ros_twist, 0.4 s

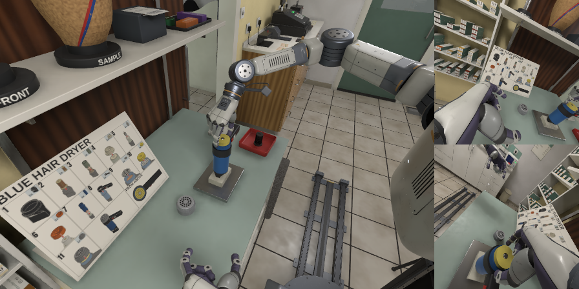R 597 -96 213, 0 0 -100, 17 99 0, 39, tips 15 10 124, 15 84 125, 6 43 73, -10 41 64, -22 39 58. L 449 277 233, 30 -81 -50, -94 -35 0, 52, tips 15 -1 124, 15 -92 125, 6 -43 75, -10 -40 66, -22 -39 59. Base. Camera 364 458 688, 32 -70 -64, -90 -44 3

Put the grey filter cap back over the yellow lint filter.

right_twist: {linear: {x: 0.013, y: 0.042, z: 0.081}, angular: {x: 0.00, y: 0.00, z: -0.24}}
right_gripper: {position: 0.051}
right_thumb: {thumb_x: 0.000, thumb_y: -0.023, thumb_z: 0.000}
right_index: {index_x: 0.000, index_y: 0.019, index_z: 0.000}
right_middle: {middle_x: 0.000, middle_y: 0.000, middle_z: 0.000}
right_ring: {ring_x: 0.000, ring_y: 0.000, ring_z: 0.004}
right_little: {little_x: 0.002, little_y: 0.000, little_z: 0.003}
left_twist: {linear: {x: 0.000, y: 0.000, z: 0.000}, angular: {x: 0.00, y: 0.00, z: 0.00}}
left_gripper: {position: 0.052}
left_thumb: {thumb_x: 0.000, thumb_y: 0.000, thumb_z: 0.000}
left_index: {index_x: 0.000, index_y: 0.000, index_z: 0.000}
left_middle: {middle_x: 0.000, middle_y: 0.000, middle_z: 0.000}
left_ring: {ring_x: 0.000, ring_y: 0.000, ring_z: 0.000}
left_little: {little_x: 0.000, little_y: 0.000, little_z: 0.000}
cmd_vel: {linear: {x: 0.000, y: 0.000}, angular: {z: 0.000}}
